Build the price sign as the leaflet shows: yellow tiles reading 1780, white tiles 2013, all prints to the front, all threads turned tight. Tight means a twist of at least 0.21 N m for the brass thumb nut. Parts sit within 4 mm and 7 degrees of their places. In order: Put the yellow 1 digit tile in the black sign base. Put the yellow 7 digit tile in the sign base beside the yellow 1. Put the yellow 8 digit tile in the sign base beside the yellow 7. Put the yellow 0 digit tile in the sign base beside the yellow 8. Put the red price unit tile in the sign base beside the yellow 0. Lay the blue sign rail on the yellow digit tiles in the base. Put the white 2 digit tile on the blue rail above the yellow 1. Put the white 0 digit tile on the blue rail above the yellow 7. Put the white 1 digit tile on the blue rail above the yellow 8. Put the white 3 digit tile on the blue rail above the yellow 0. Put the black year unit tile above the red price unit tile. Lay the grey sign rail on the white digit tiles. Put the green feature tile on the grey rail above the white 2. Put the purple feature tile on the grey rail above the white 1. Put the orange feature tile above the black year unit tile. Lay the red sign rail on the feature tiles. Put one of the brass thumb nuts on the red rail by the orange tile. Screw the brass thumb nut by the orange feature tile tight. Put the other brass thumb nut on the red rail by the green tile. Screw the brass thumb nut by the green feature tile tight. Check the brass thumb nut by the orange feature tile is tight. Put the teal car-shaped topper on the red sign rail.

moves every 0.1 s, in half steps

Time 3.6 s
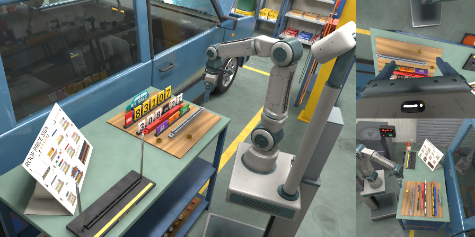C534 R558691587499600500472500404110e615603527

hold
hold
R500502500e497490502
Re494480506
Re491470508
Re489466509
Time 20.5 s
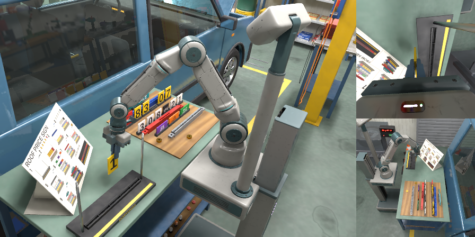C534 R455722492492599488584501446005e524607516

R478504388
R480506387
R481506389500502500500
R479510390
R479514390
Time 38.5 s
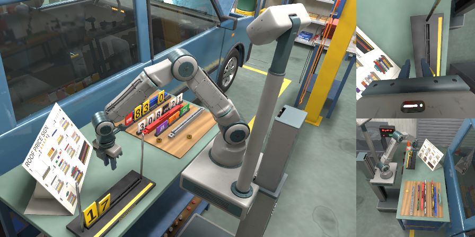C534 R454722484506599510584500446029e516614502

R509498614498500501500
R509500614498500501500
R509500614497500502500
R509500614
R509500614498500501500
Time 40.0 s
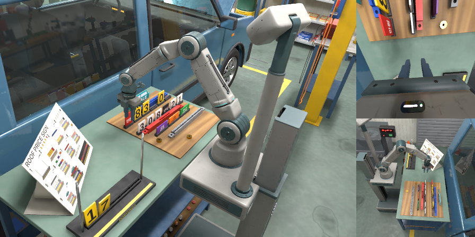C534 R461723570502600503585500447029e526612545

R509502614497500504500e502522552
R509504614
R508506612498500501500
R508510612498500501500
R509512614
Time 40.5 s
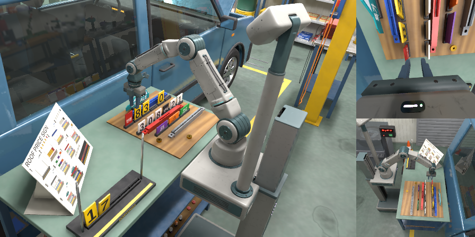C534 R464724603500600501585500447029e527619559

R509522605
R507534595
R505542566
R503542537
R501528513
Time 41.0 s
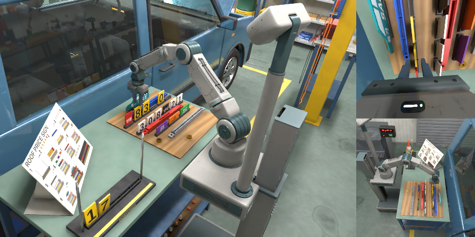C534 R466733620500600500585500447029e525631572

hold
R500500500
hold
R500502500498500501500
R500520500
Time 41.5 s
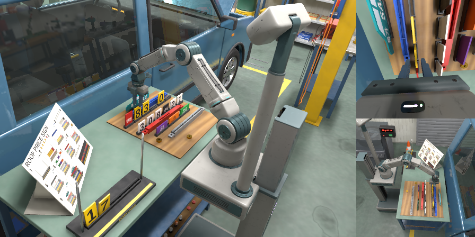C534 R466734621499600500585501447029e525632572

R502542499
R501546497
R499532498
R500514500
R500506500
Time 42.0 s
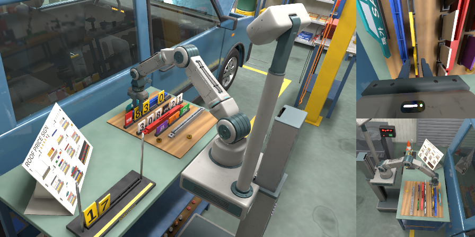C534 R466742621499600500585501447029e523636574

hold
R500500500500500500472
hold
hold
hold
hold
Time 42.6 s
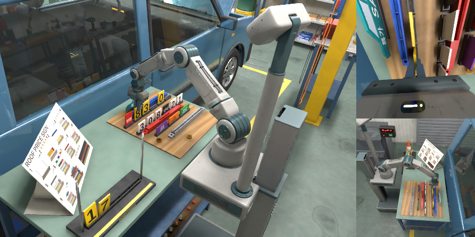C534 R466743621499600500585501447005e523636574

R500482500
R502460499
R516440484
R534430462
R535430436
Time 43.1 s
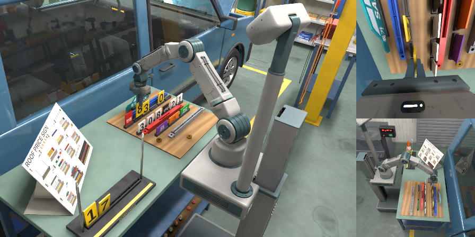C534 R470730616499600501584501446005e528627570

R521436415
R503448400
R492458392
R488470390
R485480389
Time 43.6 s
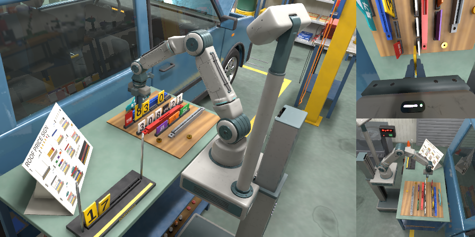C534 R470719589499600500585501447005e533612555

R485488387
R485492384
R485494384
R486496386
R486500386
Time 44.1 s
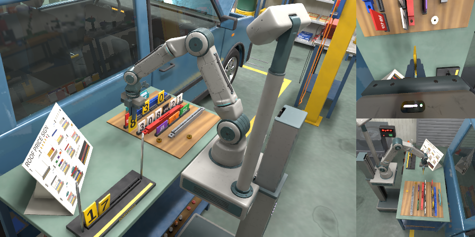C534 R466717559499600500585501447005e533606541

R486502386
R486500386
R486500386
R486502386
R488504385
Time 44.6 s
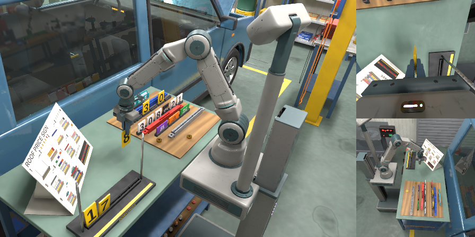C534 R462718532499600500585501447005e531604529

R489502387
R489502387500502500500
R491504386
R492506385e484508447
R495506386
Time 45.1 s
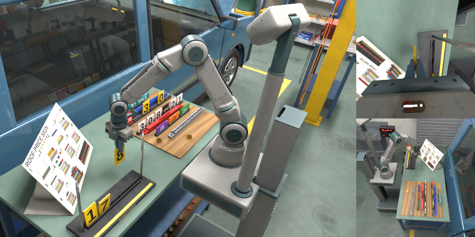C534 R459719500499600500584501446005e526605517

R497510385
R499518388
R503526391
R508540401
R510552416
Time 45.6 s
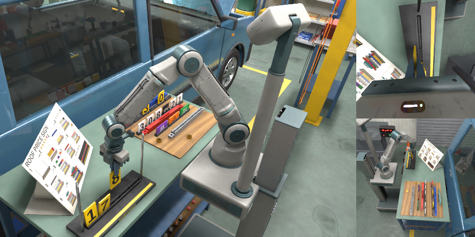C534 R459725474499600500584501446005e520610504

R509556442
R505548468
R502528487
hold
hold
R501500502
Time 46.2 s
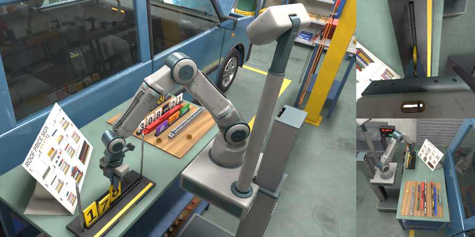C534 R460734465499600500584500446005e515616498

R500500500500500500508
R499502498
R497506495
R497508495
R498510497
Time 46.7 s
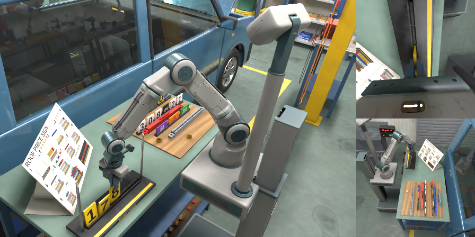C534 R460736465499600500584500446006e515616498

R499510498
R500512500
R500512500
R501512502
R501512502500500500508
